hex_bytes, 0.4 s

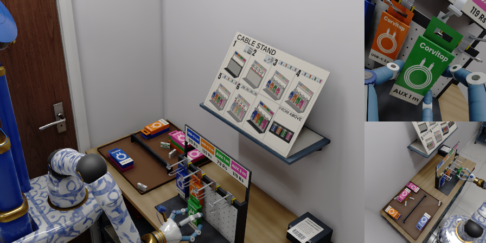R 54 1169 1179, 80 -1 61, 61 -1 -80, 61, tips 0 -47 146, 27 21 145, -27 21 145. Base. Camera 1290, 0 54 84, 100 0 0

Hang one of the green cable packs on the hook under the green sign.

7F680290C8048087FAACA800800800800800800800800800800800800
